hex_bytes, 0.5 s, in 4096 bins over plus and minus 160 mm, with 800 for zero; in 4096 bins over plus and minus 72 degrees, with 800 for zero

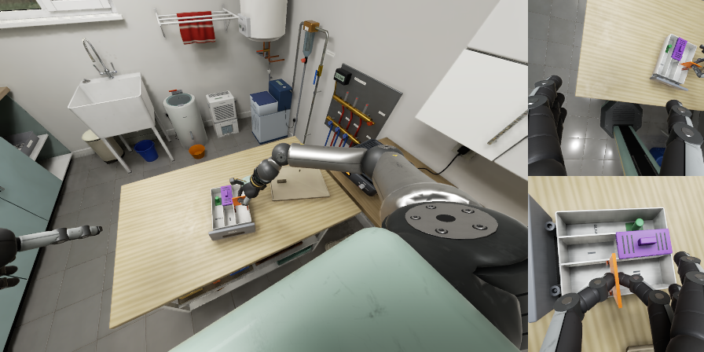R -104 667 432, -51 86 6, -16 -16 97, 0, tips 0 -8 144, 23 78 145, 0 6 146, -23 78 145. L -413 359 112, -7 92 38, 88 -12 46, 126, tips 0 76 145, 23 -74 147, 0 -74 147, -23 -74 147. Base. Head -28 50. Camera 783, 0 77 64, 100 0 0

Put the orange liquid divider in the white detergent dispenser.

7CB7E8863800800800FFF8008008008008008008007F37F2800800800800800800800800800000800800800800800800800800800800800800800800800800800
